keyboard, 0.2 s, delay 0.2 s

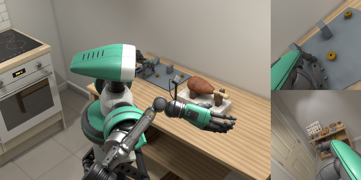R 255 791 998, 81 38 45, 51 -8 -86, 96, tips 15 -12 123, 21 106 124, 4 106 125, -13 107 122, -28 104 102. L 11 1295 2118, 0 100 1, -70 1 -71, 85, tips 15 2 124, 23 -96 127, 6 -101 125, -10 -40 67, -22 -39 60. Base. Camera 1325, -3 56 83, 100 6 0

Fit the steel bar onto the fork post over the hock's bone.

L> x1 middle 0 4 0
